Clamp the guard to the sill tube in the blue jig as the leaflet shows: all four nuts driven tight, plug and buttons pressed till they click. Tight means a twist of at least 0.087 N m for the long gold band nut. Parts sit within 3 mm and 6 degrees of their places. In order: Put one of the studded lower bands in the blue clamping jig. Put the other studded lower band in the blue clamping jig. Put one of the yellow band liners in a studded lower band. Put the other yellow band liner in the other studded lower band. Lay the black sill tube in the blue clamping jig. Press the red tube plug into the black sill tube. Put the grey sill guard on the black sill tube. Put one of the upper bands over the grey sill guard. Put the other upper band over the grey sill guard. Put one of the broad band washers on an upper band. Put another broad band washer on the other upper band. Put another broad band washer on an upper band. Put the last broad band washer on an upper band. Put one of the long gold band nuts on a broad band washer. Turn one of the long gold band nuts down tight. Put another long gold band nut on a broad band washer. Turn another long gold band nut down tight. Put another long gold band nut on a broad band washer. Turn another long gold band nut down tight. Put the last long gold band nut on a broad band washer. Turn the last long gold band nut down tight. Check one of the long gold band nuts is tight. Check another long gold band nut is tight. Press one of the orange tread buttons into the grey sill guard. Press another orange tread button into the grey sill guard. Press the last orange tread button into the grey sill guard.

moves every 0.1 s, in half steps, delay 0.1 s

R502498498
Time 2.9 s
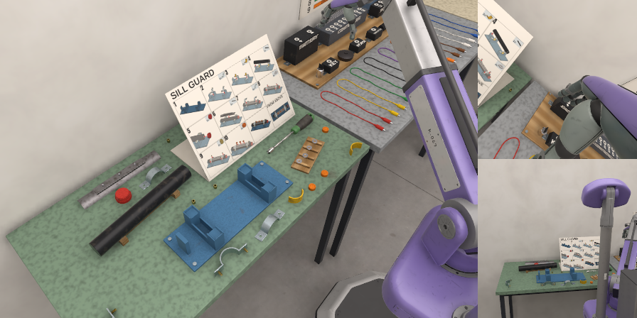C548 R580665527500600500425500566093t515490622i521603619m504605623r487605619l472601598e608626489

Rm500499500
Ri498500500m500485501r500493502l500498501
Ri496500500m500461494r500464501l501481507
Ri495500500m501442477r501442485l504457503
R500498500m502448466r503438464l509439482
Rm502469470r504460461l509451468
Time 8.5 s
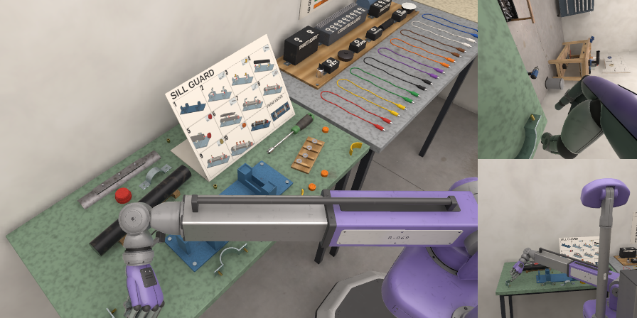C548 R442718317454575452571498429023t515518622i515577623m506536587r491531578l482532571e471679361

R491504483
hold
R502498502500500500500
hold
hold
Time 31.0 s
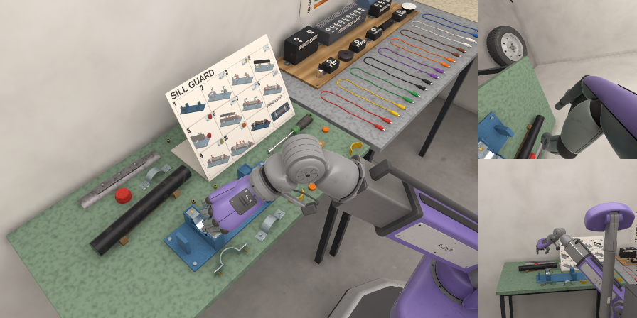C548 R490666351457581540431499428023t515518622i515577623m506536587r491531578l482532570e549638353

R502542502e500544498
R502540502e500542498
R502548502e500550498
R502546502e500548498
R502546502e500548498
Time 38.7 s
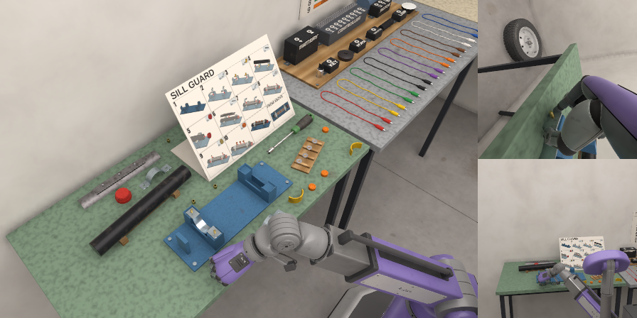C548 R487731354458581541431501427008t516526622i516567623m507532571r492528565l483531556e547701356

R503458504
R502428510494504501500
R501406520488510500500
R502396534480518499500
R503398544473522498500
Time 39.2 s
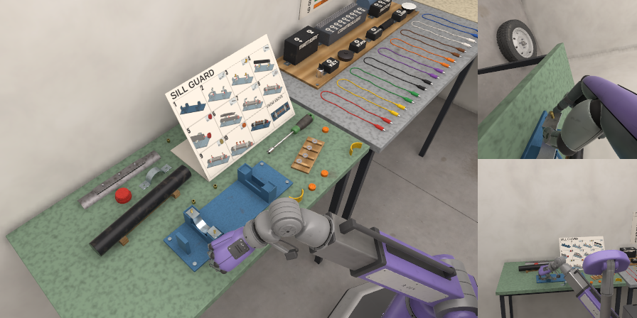C548 R488716356459583538429497430009t516526622i516567623m507533571r492528565l483531556e546691358

R505408552469526499500
R505416552470526501500
R507428552470526501500
R507436554470526501500
R507448554470526501500
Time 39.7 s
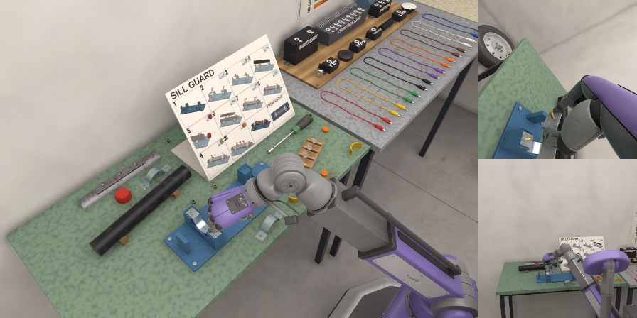C548 R489696368466591523416482449009t516526622i516567623m507533571r492528565l483531556e546672369

R507454554468526501500
R509462553468526501500
R511466555468526501500
R511474553468526501500
R511478555468526501500
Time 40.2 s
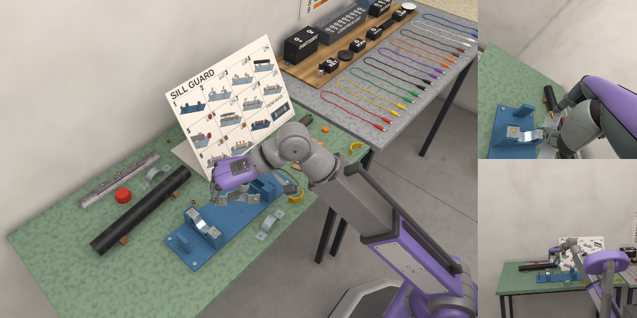C548 R490687380469595505408471475009t516526622i516567623m507533571r492528565l483531556e548665382

R513484553468524501500
R513488553468524503500
R515490554468524503500
R515492556468526503500
R517496556468524503500
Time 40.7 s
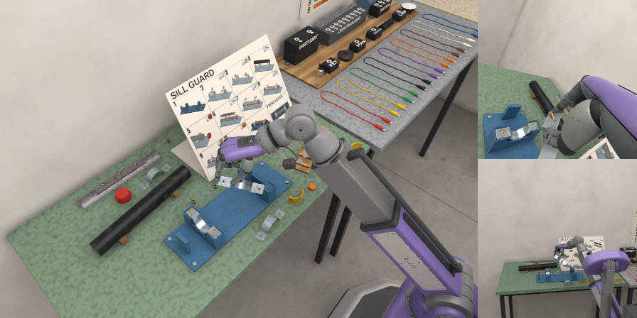C548 R493684392466593485406466503009t516526622i516567623m507533571r492528565l483531556e552664394

R519500554468524503500
R519506556466524504500
R521510555466524504500
R522518557466524504500
R524524557468524505500
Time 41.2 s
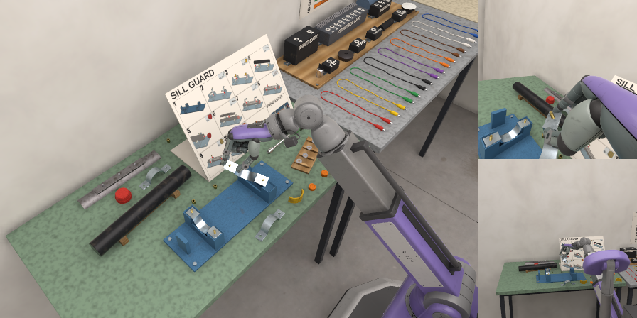C548 R497685405459585467410469531009t515526622i516567623m507533571r492528565l483531556e558669405

R524534557468524505500
R525540555466522506500
R526550557466522506500
R528558556466522506500
R530566556469522507500
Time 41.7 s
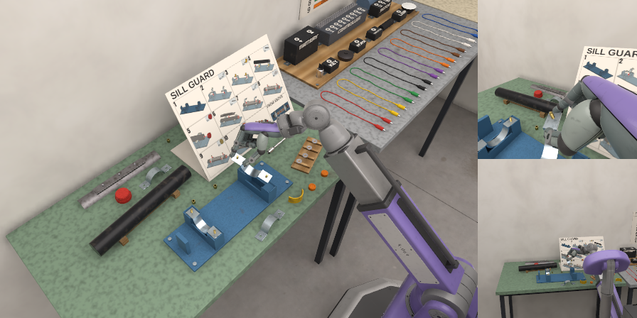C548 R501694418448572454420477555009t515526622i516567623m507533571r492528565l483531556e566681415

R529568552471520507500
R523562543475516506500
R517548532480512503500t505518495m500500499r500501498
R511528516
hold
